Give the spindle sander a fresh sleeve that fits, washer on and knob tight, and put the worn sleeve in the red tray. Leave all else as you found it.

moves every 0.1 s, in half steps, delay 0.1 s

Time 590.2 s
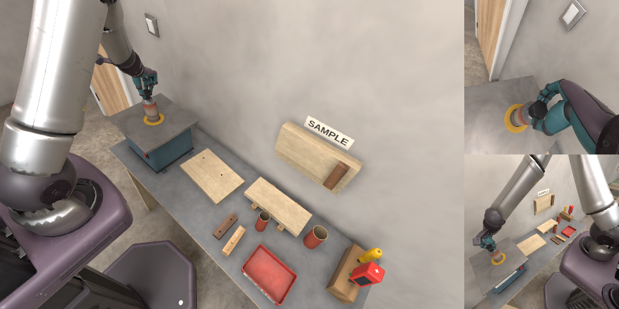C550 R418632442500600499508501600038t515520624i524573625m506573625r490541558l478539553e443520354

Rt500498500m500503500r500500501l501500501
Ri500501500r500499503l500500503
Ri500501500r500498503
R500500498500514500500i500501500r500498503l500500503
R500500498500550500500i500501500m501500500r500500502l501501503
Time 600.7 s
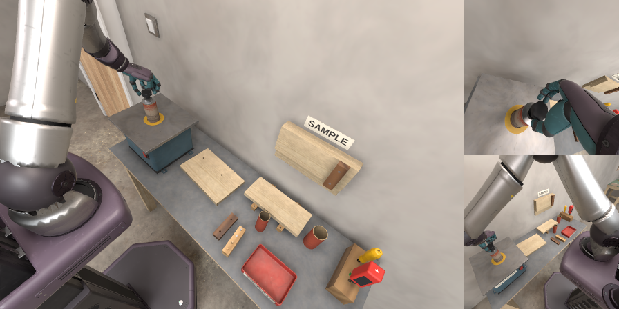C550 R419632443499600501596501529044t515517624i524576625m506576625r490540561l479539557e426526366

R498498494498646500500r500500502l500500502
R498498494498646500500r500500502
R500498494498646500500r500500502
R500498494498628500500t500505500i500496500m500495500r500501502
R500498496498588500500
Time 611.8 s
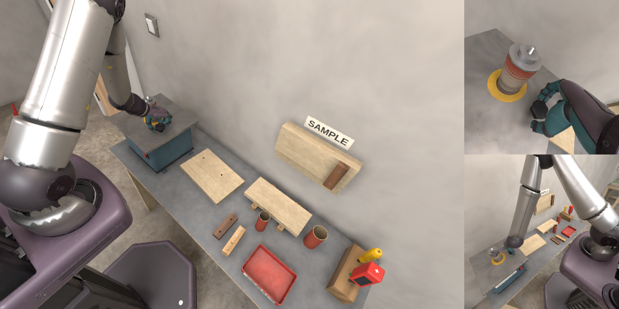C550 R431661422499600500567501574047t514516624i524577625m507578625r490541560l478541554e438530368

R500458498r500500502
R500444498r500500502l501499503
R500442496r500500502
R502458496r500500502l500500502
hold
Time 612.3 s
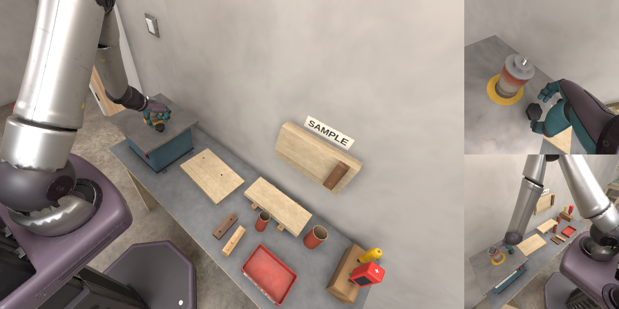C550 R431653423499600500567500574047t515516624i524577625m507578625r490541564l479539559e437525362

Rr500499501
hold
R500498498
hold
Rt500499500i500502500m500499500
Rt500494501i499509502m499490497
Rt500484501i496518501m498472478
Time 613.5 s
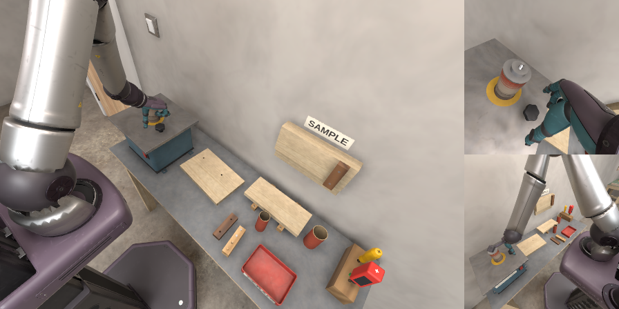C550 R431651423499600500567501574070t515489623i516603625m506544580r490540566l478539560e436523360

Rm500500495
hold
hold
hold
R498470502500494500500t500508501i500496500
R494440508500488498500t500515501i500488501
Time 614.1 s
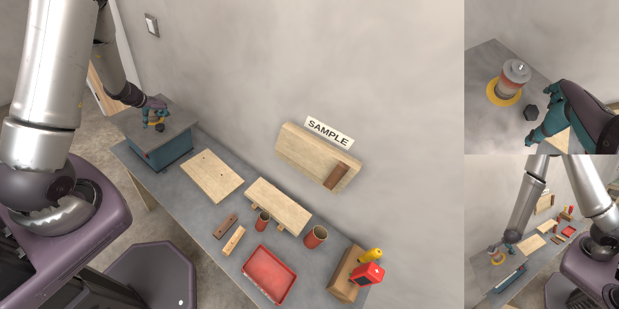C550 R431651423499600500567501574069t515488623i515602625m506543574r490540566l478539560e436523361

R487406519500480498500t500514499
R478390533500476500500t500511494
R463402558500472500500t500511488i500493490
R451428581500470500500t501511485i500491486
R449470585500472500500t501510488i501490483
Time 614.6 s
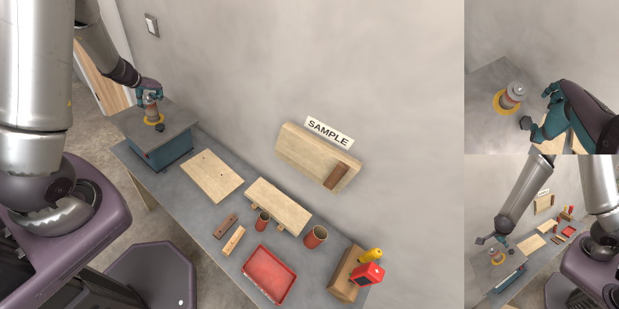C550 R426632430500600500555500583038t515511616i515585621m506543574r490540566l478539560e435515350

R454502575500478500500i501493489
R471522546502486500500i500497495
R485526521502492500500t500502499i499501501
R494524504t500501499i500499500
R500520498
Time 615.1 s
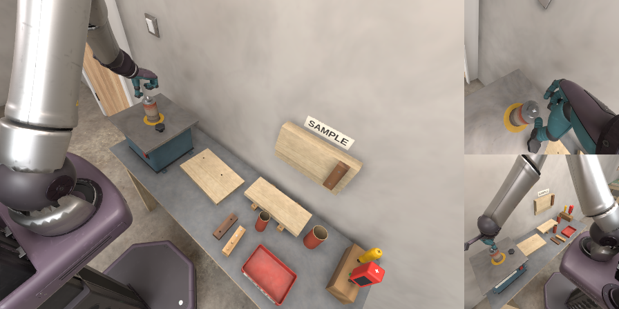C550 R419634442500600500544500590027t516519607i516578609m506543574r490540566l478539560e435520357

R500522498
R500522496
R500522496
R500520496
R500522496
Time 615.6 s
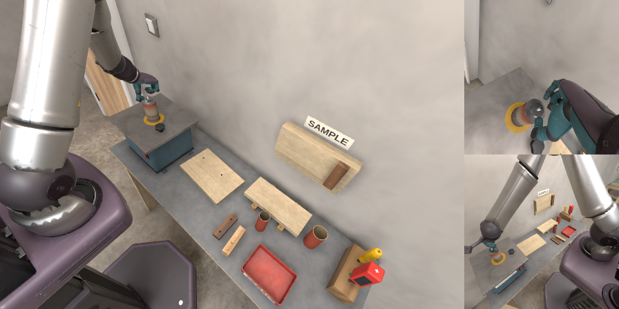C550 R419638442500600500544500590025t516519606i516576607m506543574r490540566l478539560e435522360

R502520498
R502520498
R502516498
R500512496
hold
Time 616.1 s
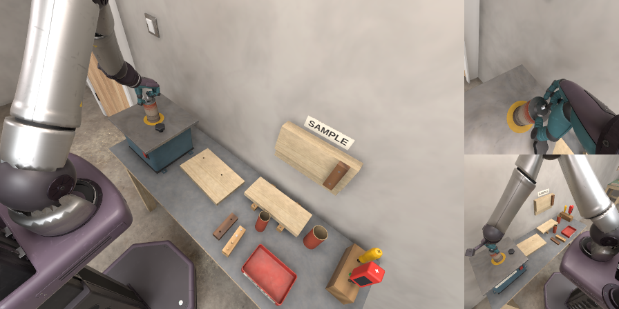C550 R419642442500600500544500590025t516519606i516575607m506543574r490540566l478539560e435524363

hold
Rt501505501i501494501
Rt500505501i500499501
Rt500502500i500497500m500500499r500500499l501501499
Rt500504499i500496499m500500497r500500497l501500497
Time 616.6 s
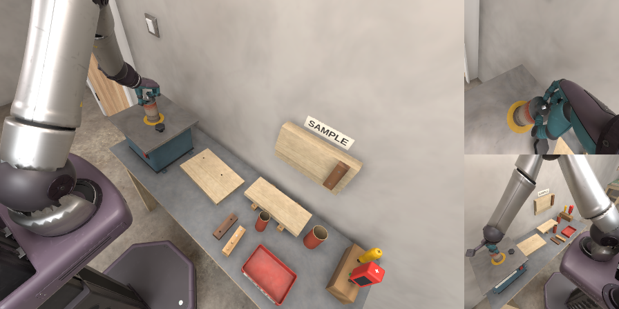C550 R419643442500600500544500590021t517522607i517572607m506543574r490540566l478539560e435525363

Rt500504498i501495498
Rt501505499i501495499m501500497r500500497l501500497
Rt501504499i501496499m501500497r500500497l501501497
Ri501496500m500500497
Rt500504499i500495499m500500497r500500497l500500498
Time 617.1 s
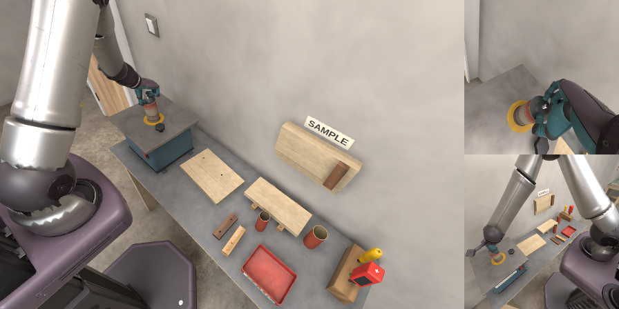C550 R419643442500600500544500590015t517526605i518569606m507544570r490540561l479540555e435525363

Rt500505499i500495499m500500497r500501497l500500498
Ri500494499m500500497l500500498
R502488498t501506499i501494499m500500497r500501498l500501498
R502470498m500500497r500501498
R500454498
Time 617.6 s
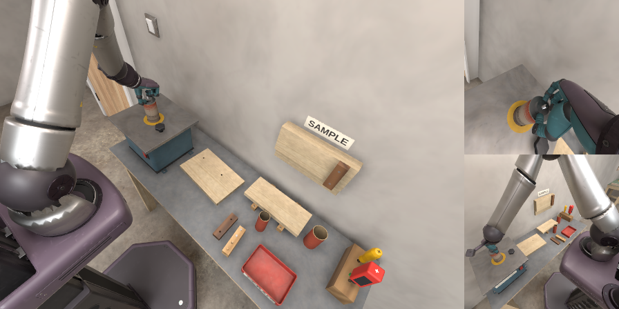C550 R419643442500600500544500590015t517526606i517568607m506544566r490541558l479540553e435525363

R498442496
R480446495500496500500t500506498m500501499r499501499l500501499
R448460497500488500500
R414486497500480500500
R386516497500472500500
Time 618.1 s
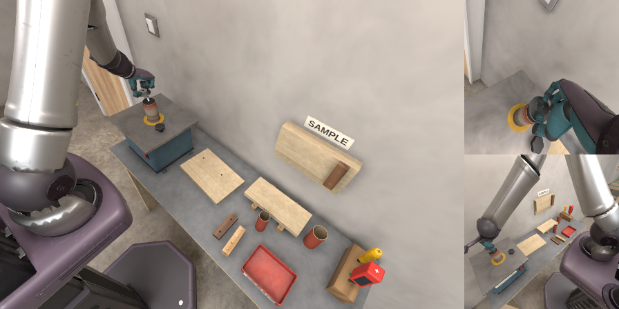C550 R414633442500600500541500591015t517526607i517568608m506545563r490542556l478542551e434520358

R382548497500468500500
R390576496500468500500
R412602495500468500500
R436620496500468500500
R460624494500470502500
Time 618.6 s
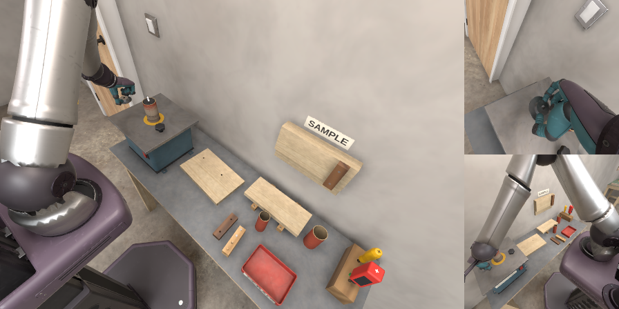C550 R394644442501600500522500598015t517526607i517568608m506545563r490542556l478542551e428527367

R478612495502476502500
R490590495502484502500e513572547
R498562496e512556533
R500538496t500503499i500497499e509536520
Rt500501500i500499500e503518510
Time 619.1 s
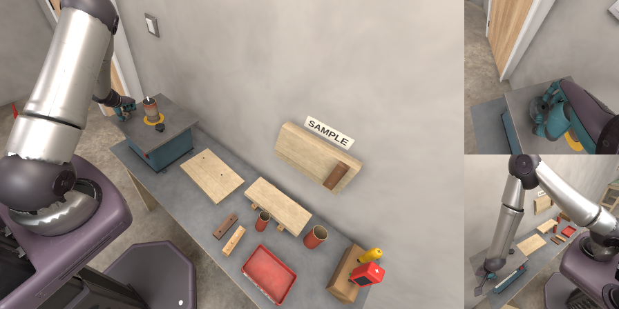C550 R388667442500600500506500600015t517526607i517568608m506545563r490542556l478542551e427542379

Rt500498500i500502500
Rt500495501i500505500
Rt499493500i499506500m500499503r500499502l500499501
Rt499494500i499506500m500500506r501497503l500499504
Rt500495500i499505501m500500506r500499506l500499503
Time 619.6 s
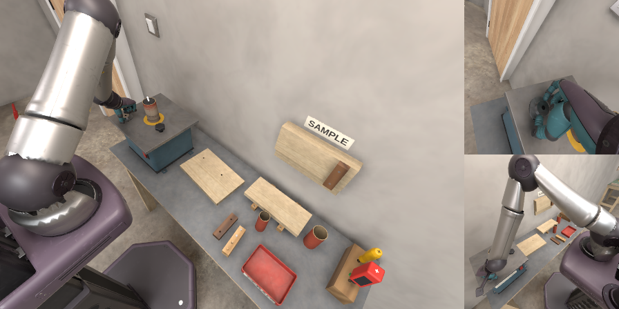C550 R388668442500600500506500600022t516521606i517572607m506544565r490541557l478541552e428544380

Rt500496500i499504501m500500506l501499505
R502488496t501497500m500499505r500500503l501499504
R502466496t500501500i500499500m500499504r500500504l501499504
R502444498t500505499i501495499m500500501r500500502l501500501
R500432498t500507499i501492498m500500497r500501498l501500498
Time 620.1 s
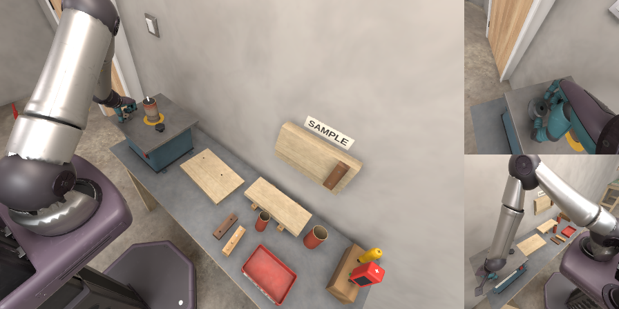C550 R388666442500600500506500600026t517518606i516575607m506543573r490540564l479539558e428543379

R500442496t500500501i500500501m500500501r500500502l500500501
Rt500498501r500500502
Rr500500502l500500502
Rr500500501
Ri500501500
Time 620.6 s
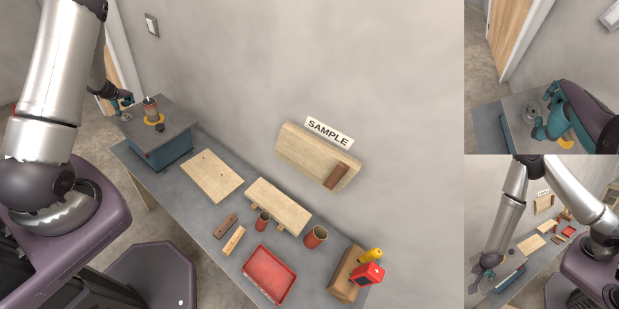C550 R388657442500600500506500600023t516520607i517573608m506543574r490540565l479539559e426535375

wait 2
Rt500498503i500503505m500500504
Rt501490512i501513514m499504521
Rt501481517i503526516m498525543
Rt497474513i505528509m499548544
Rt498478505i505513503m500557528
Rt500488500i504501501m502540509
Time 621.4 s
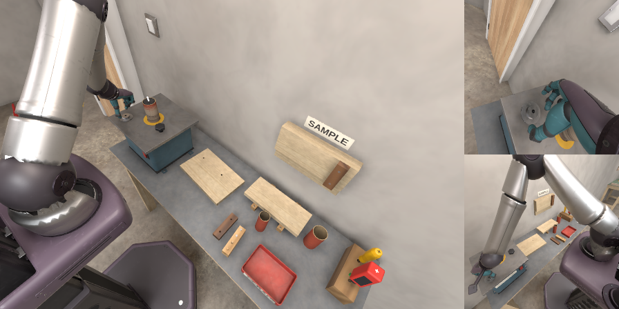C550 R388657442500600500506500600067t517501624i519601625m504565617r490540566l479539559e426535374

Rt500495499i503501500
Rm501506499
hold
R502496498500502500500t499509501i500494501m500495500
R506484496504510504500i500488501m500488500
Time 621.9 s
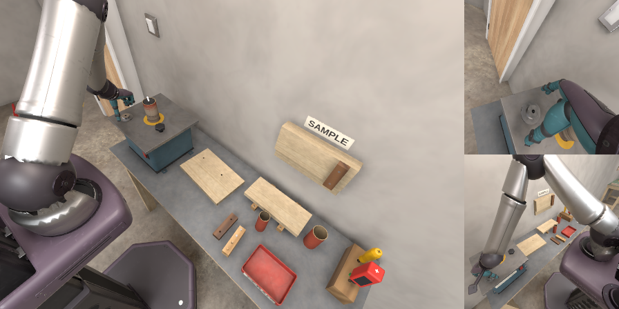C550 R388657442500600500506500600096t515488623i524606624m506606625r490540566l479539559e426535374

R510470493510520507500i500488501m500488500
R517452487515534513500t500505500i500496500m500495500
R521442485519544519500t500502500i500501500e524472473
R525434485521550521500t500507501i500498500m500498500r500500499e524468469
R525432483523552521500t500503500r500500501
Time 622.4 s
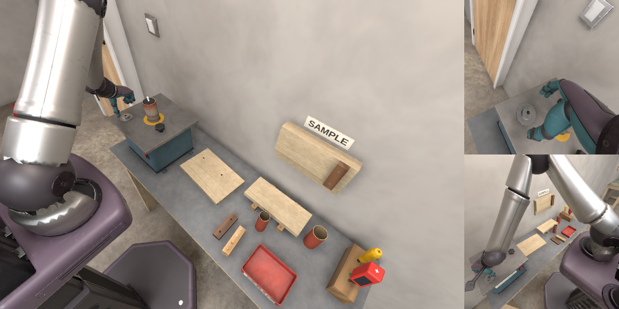C550 R390651441494600508522494597080t515499624i524594626m506594625r490540566l479539559e429531371

R525432483523552521500t500507500i500498500m500497500r500500499
R527432482523552521500t500498500i500501500m500499500r500500501
R529434480523552521500t500498500i500500499
R531436480523552521500
R535440478523552521500i500499500
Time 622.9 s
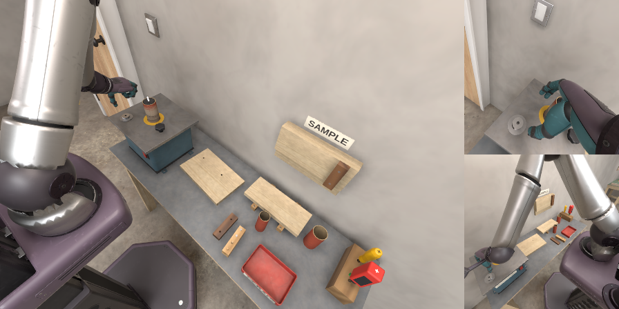C550 R395637439486595528558485580075t515502625i524592626m506592625r490540566l479539559e431524364

R539446478523554521500
R549462473523554521500
R554480471523552521500
R558504469523552521500
R556524469523552521500
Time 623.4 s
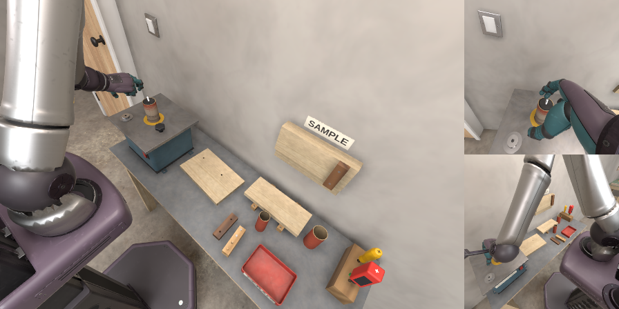C550 R404627435487586549586485549075t515502625i524592625m506592625r490540566l479539559e431519358

R552540471523552521500
R547548473523552521500
R541552480521550521500
R535554488519544519500
R525556509515532513500e507562552
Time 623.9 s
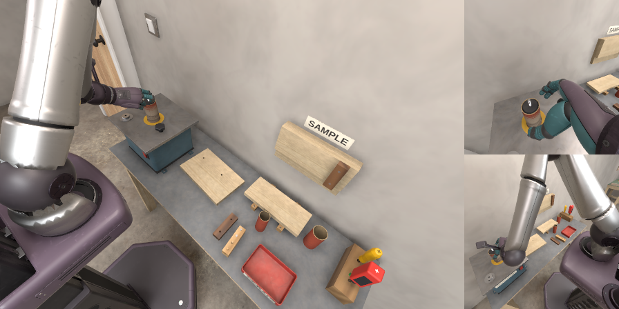C550 R415634430496575566599495512075t515502625i524591625m506592625r490540566l479539559e432526366

R514556527e505562550
R504556542
R503552548t500504500i500496500m500496500
R502544542
R502534534t500509500i500490500m500490500
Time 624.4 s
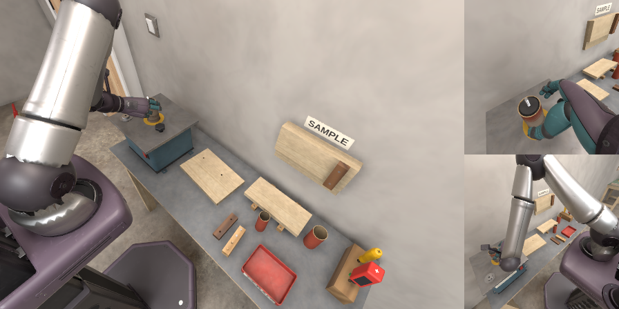C550 R418646436501571571600500498073t515502625i524591626m506591625r490540566l479539559e432538376

R501520518t500510500i500488500m500488500
Rt500510500i500489500m500488500
R500500500t500509500i500495500m500495500
Rt500501500i500499500m500499500
Rt501507499i500496499m500497499r500500498l500500499
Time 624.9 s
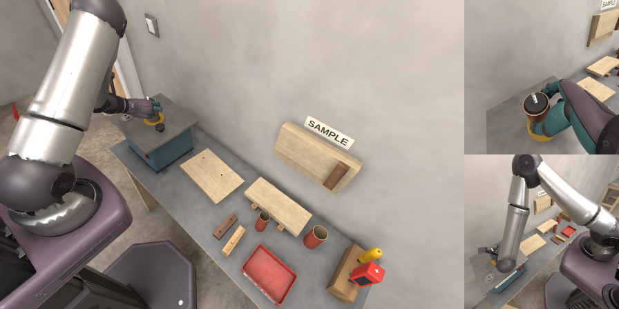C550 R419650441501571571600500498051t515512625i524578626m506578626r490540566l479539559e432543379

Rt501514498i499492499m500493498r500500497l500500497
Rt501516498i499491499m500492498l501500497
Rt501518498i499489499m500490498r500500497
Rm500490498r500500497l501501498
Rt501517497l500500498
Rr500500497l500500498
Rl500500498
Rr500501497l500501498
hold
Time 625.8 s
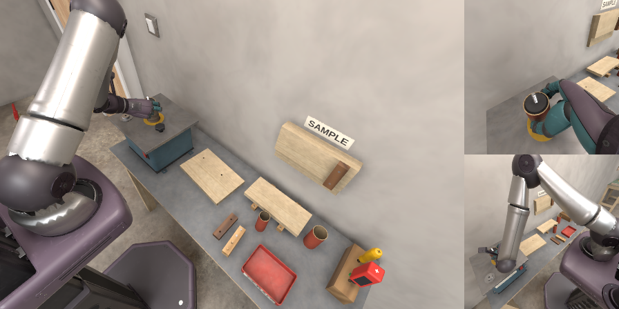C550 R419650441501571570600500498048t515514624i524577626m506577625r490540560l479540554e432543379

R500490498
R500476498r500501498l500501498
R500458498
R500442496
R500422498t502517498r499501499
R500402498
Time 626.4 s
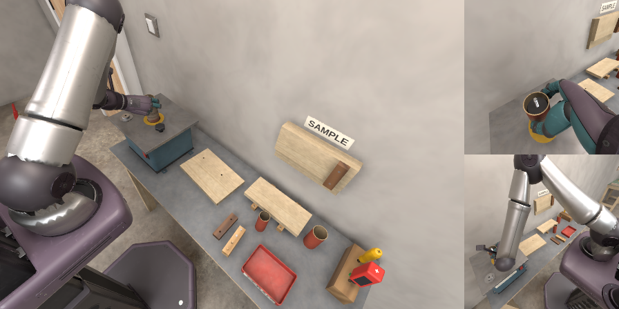C550 R419646441501571570600500498048t514514624i524577626m506577625r490541557l478541551e432539376

R500386498
R498378496
R502374496
R504376492500502500500
R520394473500508500500
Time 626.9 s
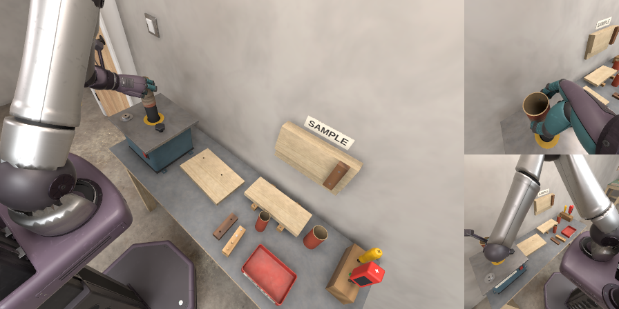C550 R418623441501571571600500498048t514514624i524577626m506577625r490542556l478542551e433524362

R547424441500518500500
R571460412500526500500e510456427
R584488397500530500500
R588508391500532500500
R588520391500532500500
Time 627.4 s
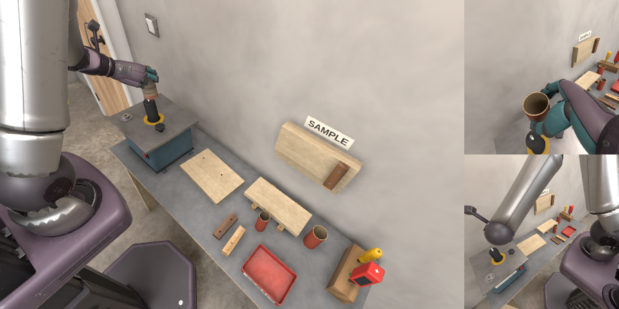C550 R427608432508571570599500488048t515514624i524577626m506577625r490542556l478542551e434512346

R588528391500532500500
R588534391500534500500
R588540393500534500500
R586544393500534500500
R584546395500532500500
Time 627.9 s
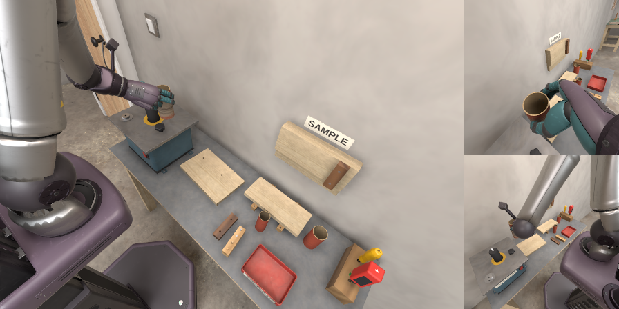C550 R448614407526571566593500463048t515514624i524577626m506577625r490542556l478542551e435509338

R584548395500532500500
R584550395500532500500
R584554397500534500500e545522517
R584556397498534500500e553528523
R584556399500534500500e559534523
